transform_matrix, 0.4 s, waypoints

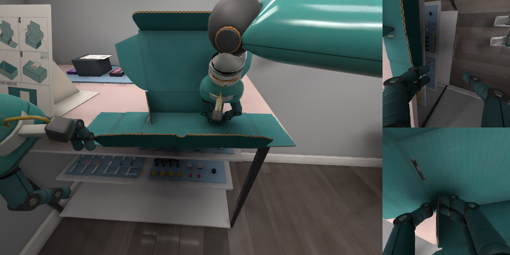R 533 -68 820, 41 -4 -91, 17 98 3, 0, tips 0 -22 145, 12 -6 141, -12 -6 142. L 348 202 842, 35 -2 -94, -94 2 -35, 63, tips 0 41 145, 12 -40 147, -12 -39 146. Base. Head 0 38. Camera 192 0 1047, 79 0 -61, 0 -100 0
right matrix: -0.894 0.170 0.414 0.533 0.169 0.985 -0.040 -0.068 -0.415 0.034 -0.909 0.820; gripper: 0.000; thumb: 0.000 -0.022 0.145; index: 0.012 -0.006 0.141; middle: -0.012 -0.006 0.142
left matrix: -0.024 -0.937 0.348 0.348 -1.000 0.018 -0.022 0.202 0.014 -0.349 -0.937 0.842; gripper: 0.063; thumb: 0.000 0.041 0.145; index: 0.012 -0.040 0.147; middle: -0.012 -0.039 0.146
base: 0.000 0.000 0.000
head: 0.000 0.664

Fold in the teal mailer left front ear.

right matrix: -0.901 0.170 0.399 0.533 0.167 0.985 -0.042 -0.071 -0.401 0.029 -0.916 0.803; thumb: 0.000 -0.011 0.142; index: 0.012 -0.010 0.142; middle: -0.012 -0.007 0.142
left matrix: -0.042 -0.719 0.693 0.378 -0.999 0.008 -0.052 0.201 0.032 -0.694 -0.719 0.802; index: 0.012 -0.039 0.147; middle: -0.012 -0.040 0.146
base: 0.001 0.000 0.000
head: 0.002 0.658
